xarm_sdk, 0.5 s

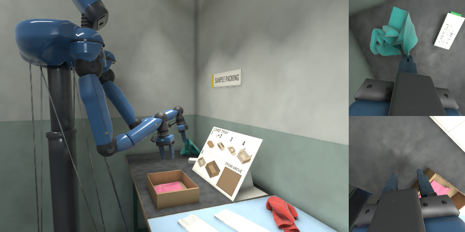R 443 -38 117, 17 4 -98, 81 -57 12, 49. L 613 312 134, 22 5 -97, -29 -95 -11, 3. Base. Camera 298 -1180 462, 16 98 -10, 99 -16 -1
right.set_servo_cartesian([442.8, -37.6, 117.4, 173.1, -7.4, 55.8])
right.set_gripper_position(440)
left.set_servo_cartesian([612.9, 311.6, 133.6, -173.3, -11.3, -18.2])
left.set_gripper_position(23)
base.move(0.0, 0.0, 0.0)

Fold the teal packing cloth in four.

right.set_servo_cartesian([443.0, -37.5, 117.4, 173.1, -7.4, 55.8])
left.set_servo_cartesian([582.6, 320.3, 180.8, -166.8, -13.8, -35.3])
left.set_gripper_position(29)
base.move(0.1, -0.1, 0.0)
